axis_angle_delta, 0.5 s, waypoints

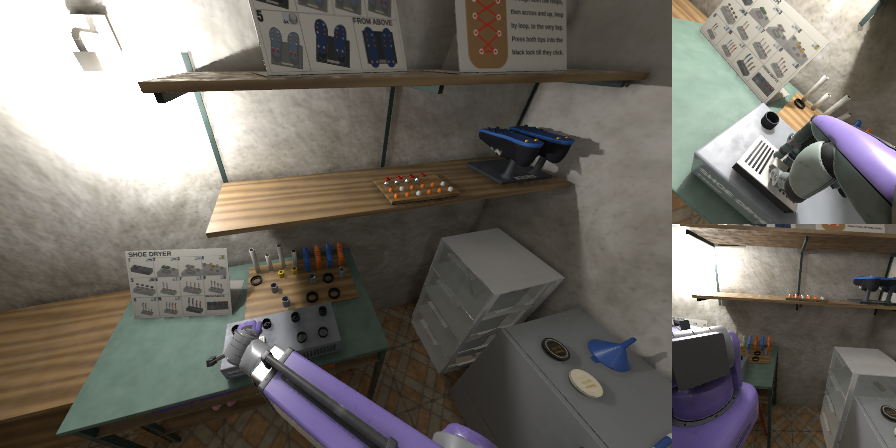R 401 486 125, -1 4 -100, 93 36 1, 9, tips 15 35 122, 24 59 122, 6 58 122, -8 28 64, -17 31 56. Base. Camera 41 175 922, 80 2 -60, 3 -100 0

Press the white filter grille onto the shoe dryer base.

position: 0.1 0.2 -0.3; rotation: 0.65 -0.73 0.19 0.3; gripper: 2.5; thumb: 0.0 -1.0 0.0; index: 0.0 0.8 0.0; middle: 0.0 1.1 0.1; ring: 0.0 0.0 0.4; little: -0.1 0.1 0.4
base: 0.0 0.0 0.0
